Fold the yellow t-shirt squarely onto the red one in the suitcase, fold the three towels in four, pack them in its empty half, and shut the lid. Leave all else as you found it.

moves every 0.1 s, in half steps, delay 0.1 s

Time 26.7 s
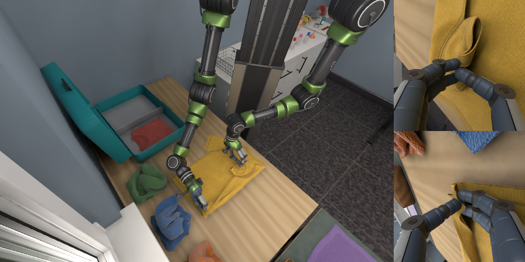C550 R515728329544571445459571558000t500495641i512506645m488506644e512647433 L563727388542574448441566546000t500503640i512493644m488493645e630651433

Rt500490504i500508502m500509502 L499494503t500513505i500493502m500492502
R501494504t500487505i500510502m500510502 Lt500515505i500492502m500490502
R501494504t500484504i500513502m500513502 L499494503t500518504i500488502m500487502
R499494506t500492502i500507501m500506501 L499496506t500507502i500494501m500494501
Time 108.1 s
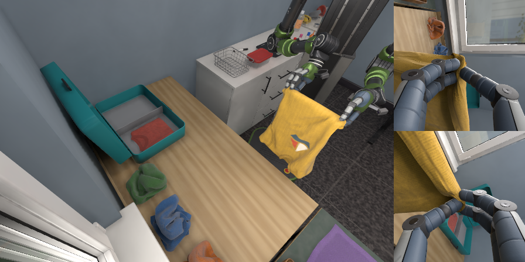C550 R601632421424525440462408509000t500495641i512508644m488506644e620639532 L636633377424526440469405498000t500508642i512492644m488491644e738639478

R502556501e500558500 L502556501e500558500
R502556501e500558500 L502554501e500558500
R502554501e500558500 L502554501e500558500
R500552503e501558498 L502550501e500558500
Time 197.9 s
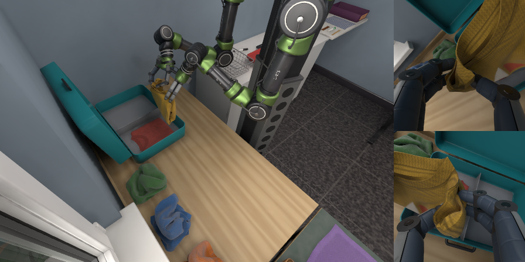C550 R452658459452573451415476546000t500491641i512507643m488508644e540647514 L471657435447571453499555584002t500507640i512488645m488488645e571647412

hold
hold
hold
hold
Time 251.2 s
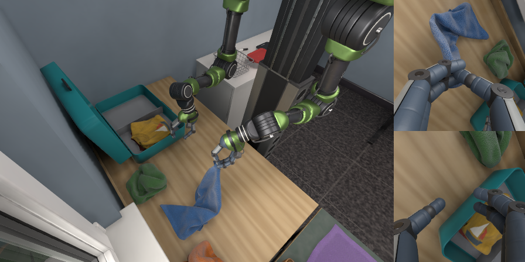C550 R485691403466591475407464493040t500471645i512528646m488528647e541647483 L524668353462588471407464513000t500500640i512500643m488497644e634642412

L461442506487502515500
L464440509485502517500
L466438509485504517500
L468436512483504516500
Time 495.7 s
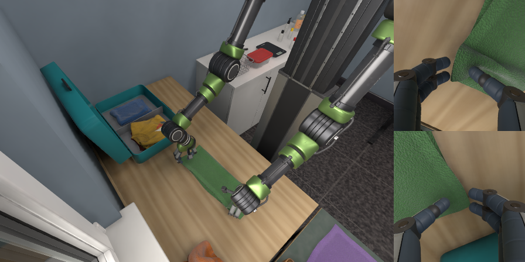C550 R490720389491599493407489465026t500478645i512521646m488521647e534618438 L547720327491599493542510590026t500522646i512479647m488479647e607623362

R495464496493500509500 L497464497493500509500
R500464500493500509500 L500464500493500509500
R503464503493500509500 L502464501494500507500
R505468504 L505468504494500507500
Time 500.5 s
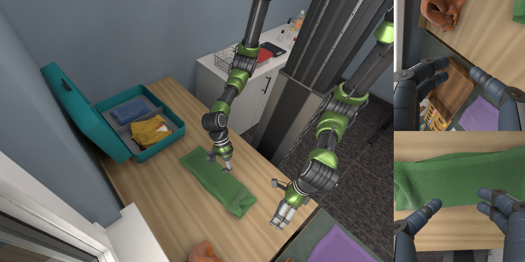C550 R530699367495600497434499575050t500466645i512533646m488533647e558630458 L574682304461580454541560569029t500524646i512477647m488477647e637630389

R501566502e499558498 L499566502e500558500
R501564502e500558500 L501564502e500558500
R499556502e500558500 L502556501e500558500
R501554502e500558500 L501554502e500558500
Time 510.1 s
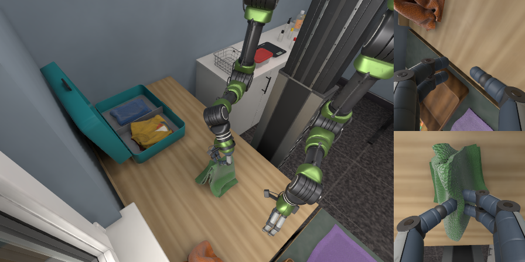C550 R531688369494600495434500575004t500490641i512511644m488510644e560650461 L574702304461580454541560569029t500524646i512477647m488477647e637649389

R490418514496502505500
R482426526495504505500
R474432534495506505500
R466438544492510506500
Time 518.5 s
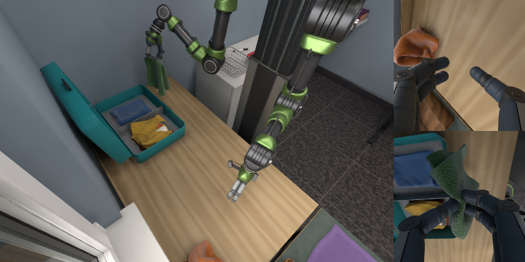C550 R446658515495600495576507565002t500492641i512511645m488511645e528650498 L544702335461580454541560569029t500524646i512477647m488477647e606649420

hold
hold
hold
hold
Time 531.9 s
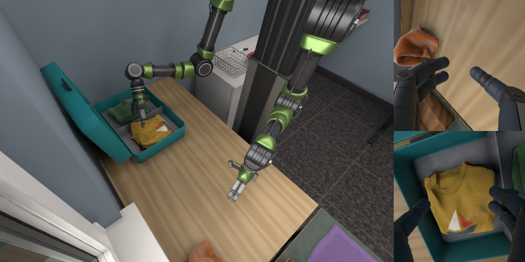C550 R432692430485598488449502586087t500447646i512551647m488551646e510647486 L544702335461580454541560569029t500524646i512477647m488477647e606649420

R500526494503498497500t500493500i500507500m500507500
R500528494
R500528492502496499500t500493500i500507500m500507500
R500530492502496499500
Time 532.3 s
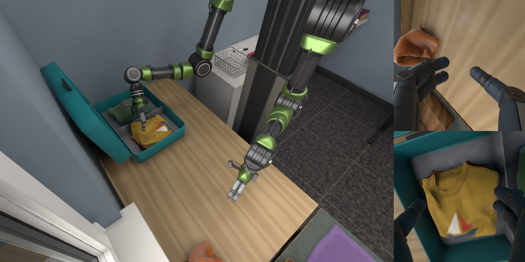C550 R431697429487599490448502585100t500441646i512558647m488558647e508646486 L544702335461580454541560569029t500524646i512477647m488477647e606649420

R500530492502496499500t500494500i500507500m500507500
R500530494502496499500
R500530494501496498500t500494500i500507500m500507500
R500530494501496496500
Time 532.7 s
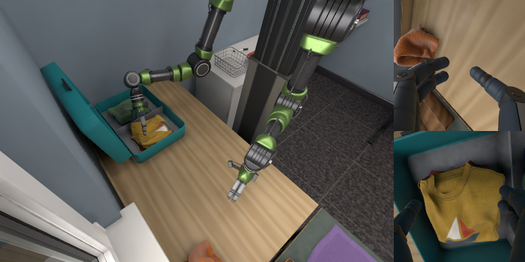C550 R431702428488599491446501584114t500434646i512565647m488565647e507646484 L544702335461580454541560569029t500524646i512477647m488477647e606649420

R500530494
R497530495
R499532498
R500534500
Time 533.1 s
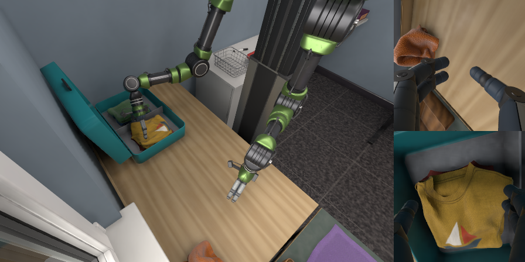C550 R431707426489599491445502583122t500430646i512569647m488569647e505645483 L544702335461580454541560569029t500524646i512477647m488477647e606649420

R500534500
R500534500
R500530500
R500526500
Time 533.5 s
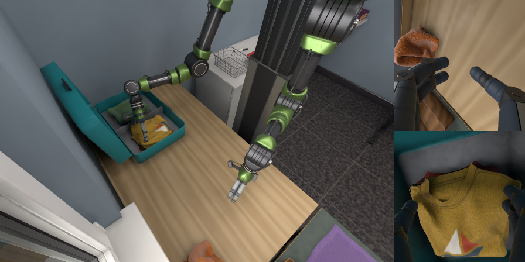C550 R430713426489599491445502583122t500430646i512569647m488569647e504645483 L544702335461580454541560569029t500524646i512477647m488477647e606649420

R502518501
R502510501
R502504501
hold
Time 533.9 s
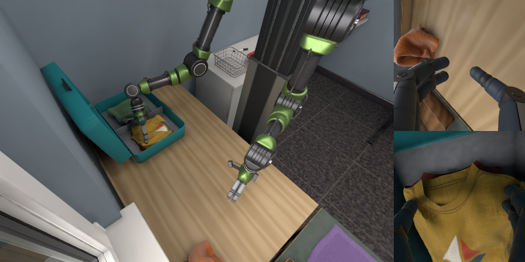C550 R430716426489599491445502583122t500430646i512569647m488569647e503644483 L544702335461580454541560569029t500524646i512477647m488477647e606649420

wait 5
R499500502
hold
hold
hold
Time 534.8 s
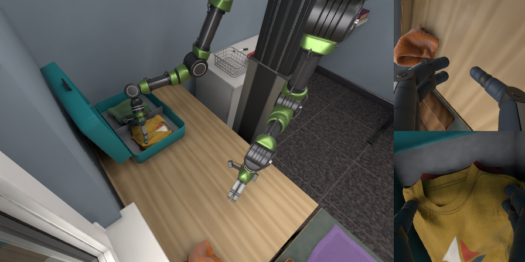C550 R430716426489599491445502583122t500430646i512569647m488569647e503644483 L544702335461580454541560569029t500524646i512477647m488477647e606649420

R502500501
R502504501
R502510501
R502514501
R502514501
R502510501
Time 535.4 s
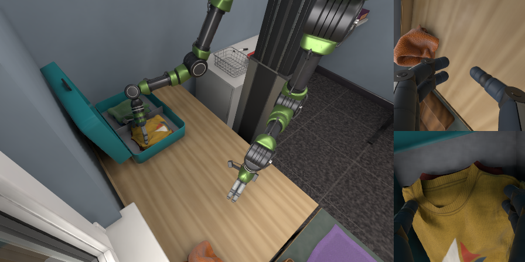C550 R430718426489599491445502583122t500430646i512569647m488569647e503644482 L544702335461580454541560569029t500524646i512477647m488477647e606649420

hold
hold
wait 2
R501498502
R501484502
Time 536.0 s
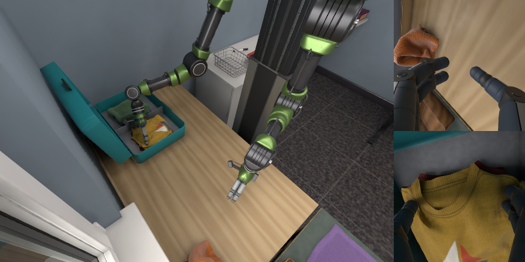C550 R430719426489599491445502583122t500430646i512569647m488569647e503644482 L544702335461580454541560569029t500524646i512477647m488477647e606649420

R501468502m500499500
R503450503
R503438503t500502500i500498500m500497500
R507432504499498504500t500509502i500493502m500493502
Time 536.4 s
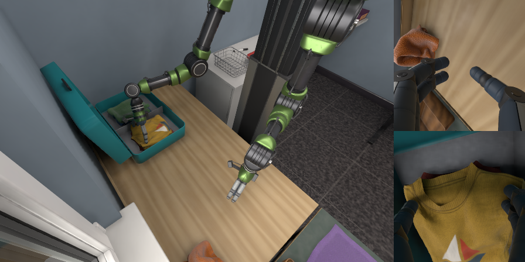C550 R430713427489599491445502583121t500430646i512569647m488568647e504645483 L544702335461580454541560569029t500524646i512477647m488477647e606649420

R508430507498496506500t500518503i500486503m500486503
R512432508498492508500t500501500i500498500m500497500
R512434510495490509500t500502500i500499500m500498500
R514436510495490511500t500512500i500491500m500490500
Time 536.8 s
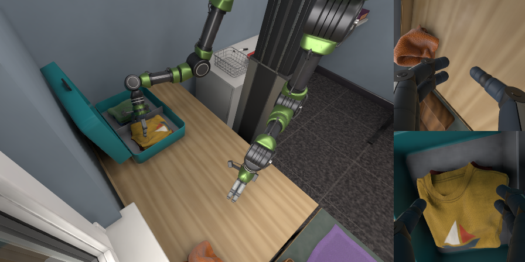C550 R432702427486598489442500582106t500438647i512562648m488561648e507646485 L544702335461580454541560569029t500524646i512477647m488477647e606649420

R515438513495490511500t500500498i500500498m500499498
R516438511495490511500t500499498i500500498m500499498
R515440513495488511500t500497497i500501498m500500498
R514442510495488511500t500502499i500497499
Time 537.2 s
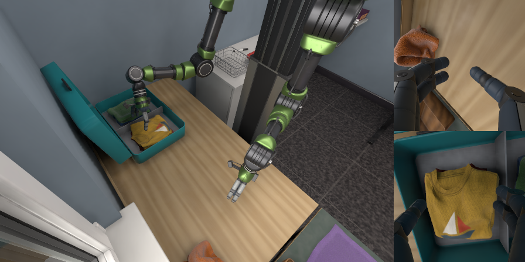C550 R434692429481597485438499578100t500441646i512559647m488557646e512647487 L544702335461580454541560569029t500524646i512477647m488477647e606649420

R513444512495490511500t500504500i500496500m500496500
R514450510495492509500t500503500i500495500
R512458510498492508500t500507501i500495501m500494501
R507470506t500501500i500497500m500499500
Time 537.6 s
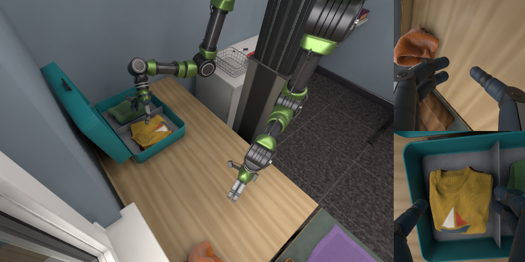C550 R435684430476595482434498575090t500446646i512554647m488553646e514648488 L544702335461580454541560569029t500524646i512477647m488477647e606649420

R505484504i500499500
hold
hold
hold
R510498503497500503500t500502500i500499500m500498500 L496500499503496505500
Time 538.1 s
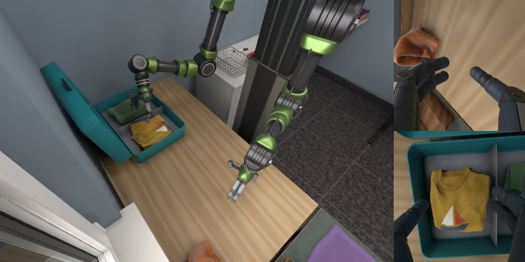C550 R436682431475595482433497574090t500446646i512553647m488553646e514648489 L544702334461580454541560569029t500524646i512477647m488477647e606649420

R518498503496498507500t500508500i500494500m500493500 L488500497508490509500t500501500i500499500m500499500
R529496506495494511500t500502500i500499500m500498500 L478502491512480516500
R540494507493492517500t500513500i500490500m500489500 L468502489517474520500
R546494507493490519500t500503500i500497500m500496500 L463504485520470525500
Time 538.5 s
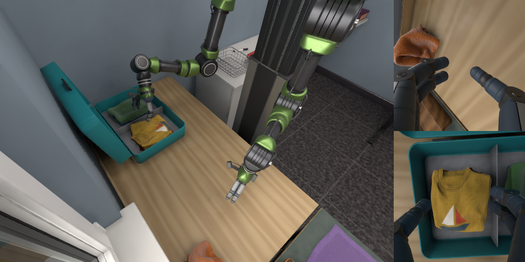C550 R438682431472594479432496573082t500451646i512550647m488549646e520649491 L541702334460580455533558574031t500525646i512477647m488477647e605649418

R550494508492490521500t500507500i500495500m500494500 L461504484522470525500
R550494508492490521500t500517497i500486499m500486499 L461504484521468527500
R550494508492490521500t500504500i500495500m500495500 L460504486521468527500
R550494508492490521500i500495500 L460504486521468527500
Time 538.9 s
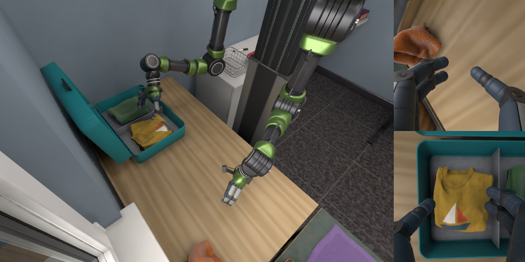C550 R445681432463589474428491569059t500463645i512540647m488538646e531650496 L535703331457579457512552584031t500525646i512476647m488476647e602650414

R550494508492488521500t500498501i500498500m500499501 L460504486522468525500t500501500i500499500m500499500
R550494508492488521500i500497500 L461504484522470525500
R550494508492488521500t500504500i500496500m500496500 L460504486521470527500
R550494508492490521500t500501500i500499500m500499500 L461504484521468527500
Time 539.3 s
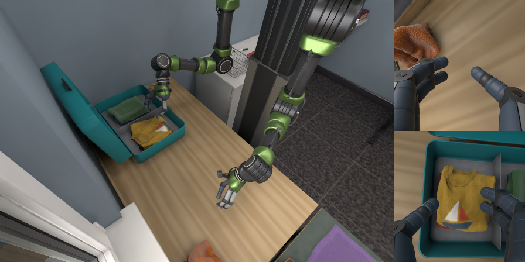C550 R453680433455583467426486565057t500463646i512537647m488536647e542649501 L528704329453578458490542590033t500526646i512476647m488476647e599650410

R550494508492490521500t500508499i500494499m500494499 L460504486521468527500
R549494510492490521500t500503500i500497500m500497500 L460504486521468527500
R547494510492490521500t500505500i500495500m500495500 L460504486522470525500
R541494508493492519500t500503500i500496500m500495500 L466504488519474522500
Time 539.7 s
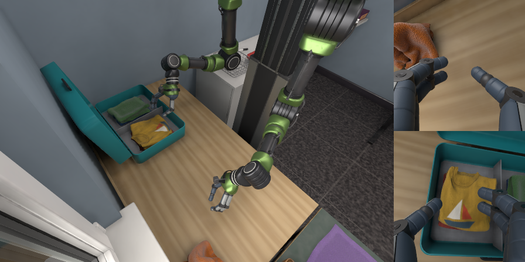C550 R460679434448576461424480562048t500468645i512533646m488532646e552647507 L521704326449576459469528591033t500526646i512476647m488476647e598650407

R533496508494492515500t500504500i500497500m500497500 L474504490514478517500
R522498504t500512497i500492498m500491498 L485502496509486511500
Rt500501500i500498500m500499500
hold
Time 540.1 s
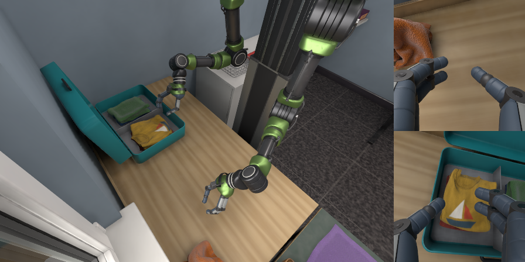C550 R465678435444571457423476559035t500475644i512527646m488526646e558645511 L517705325448575459457518588033t500526646i512476647m488476647e597650406

L499498502499500502500
hold
hold
R501498502 B499503500
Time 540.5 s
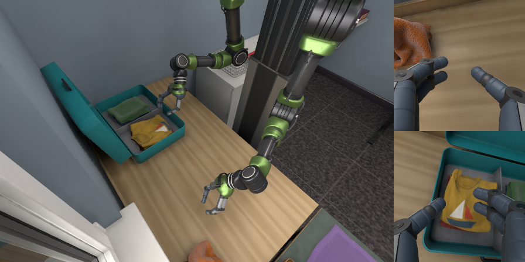C550 R465679435444571457423476559039t500471645i512528646m488528646e558645511 L517705325447574459456517588033t500526646i512476647m488476647e597650406

B498513500
B496528500
L507500496 B494543499
B492553499
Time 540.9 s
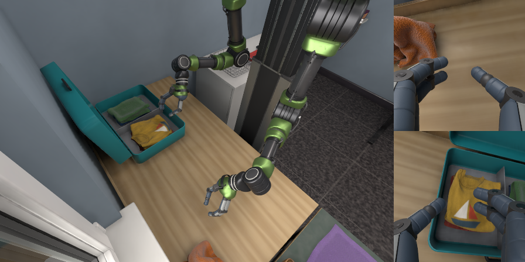C550 R471679429445571456423477560039t500471645i512528646m488528646e565645504 L523705319447574459456518588033t500526646i512476647m488476647e604650399

B491559499
B491559500
L499498504 B492555500
B493546500
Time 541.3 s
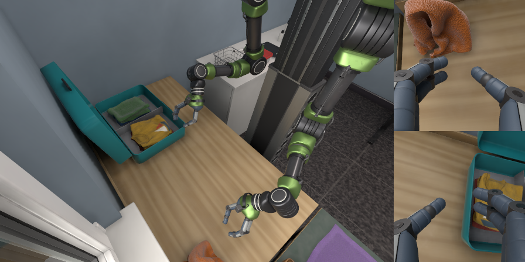C550 R490678411444571457423475559039t500471645i512528646m488528646e582645487 L542705301447574459456517588033t500526646i512476647m488476647e621650383

B495533499
B497518500
hold
hold
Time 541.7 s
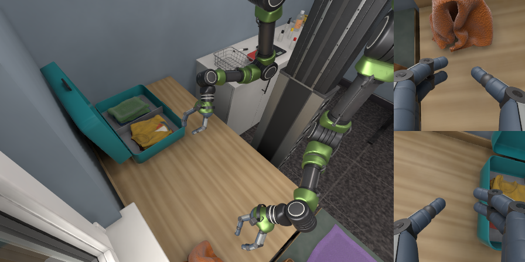C550 R497678405444571457424476560040t500471645i512528646m488528646e589645480 L548705294447574459456517588033t500526646i512476647m488476647e628650376

hold
hold
hold
hold
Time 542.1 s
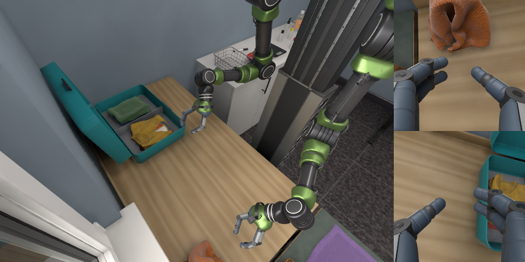C550 R496679406444571457423476560040t500471645i512528646m488528646e589645481 L547705295447574459456517588033t500526646i512476647m488476647e628650376

hold
hold
hold
hold
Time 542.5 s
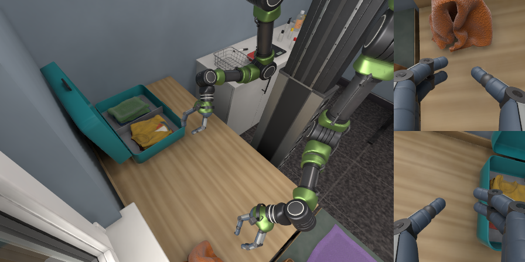C550 R496678405444571457423476560040t500471645i512528646m488528646e589645481 L548705295447574459456517588033t500526646i512476647m488476647e628650376

hold
hold
hold
L499500498504494501500
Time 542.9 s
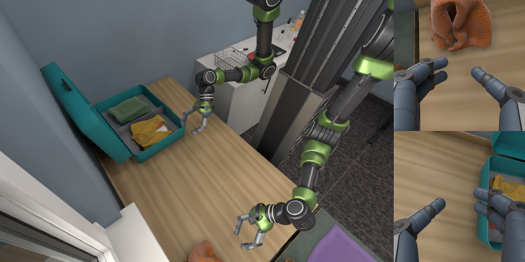C550 R496678405444571457423476560040t500471645i512528646m488528646e589645481 L548705295447574459456517588033t500526646i512476647m488476647e628650376

L495500496510488503500
L490500493518478503500
L488500492522472504500
L486502490526466505500
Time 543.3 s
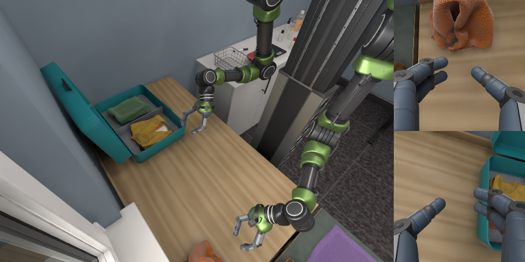C550 R496678405444571457423476560040t500471645i512528646m488528646e589645481 L546705294450576460448510585033t500526646i512476647m488476647e627650375

L486502490527464506500t500499500m500501500
L485502487529462506500
L485502485529464506500i500501500
L485502485527464506500
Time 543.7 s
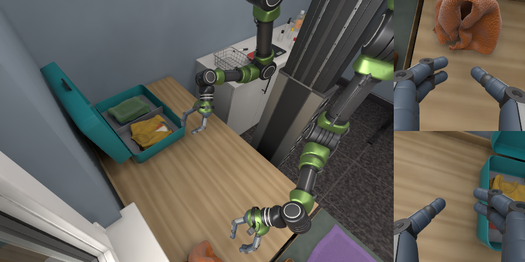C550 R496678405444571457423476560040t500471645i512528646m488528646e589645481 L544706292455581463432496573032t500525646i512476647m488476647e626649373

L485504487528464504500
L485502487528462504500
L485502487527462506500t500499500
L485504487527462506500
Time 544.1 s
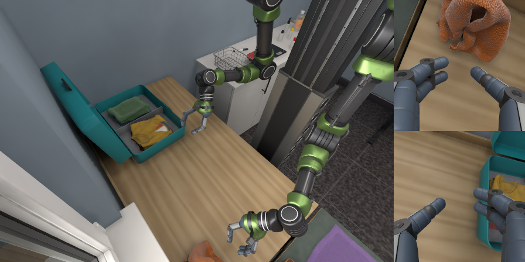C550 R496678405444571457423476560040t500471645i512528646m488528646e589645481 L542707290460586467419484556031t500525646i512476647m488476647e624649370

L485504487527462506500
L485504487526462503500
L485506487523460500500i500501500m500501500
L485508487521460498500
